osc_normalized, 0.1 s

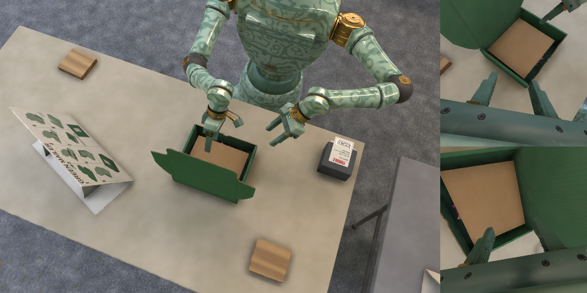R 677 -82 948, 45 2 -89, 89 0 45, 67. L 591 110 986, 41 -48 -78, -86 -48 -16, 55. Base. Camera 1183 128 2140, -39 -13 -91, -36 93 1

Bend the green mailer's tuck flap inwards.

[0.072, -0.029, 0.132, 0.012, -0.154, 0.000, -0.08, 0.127, 0.037, 0.027, -0.119, -0.055, 0.072, 0.17, 0.000, 0.000, 0.000]
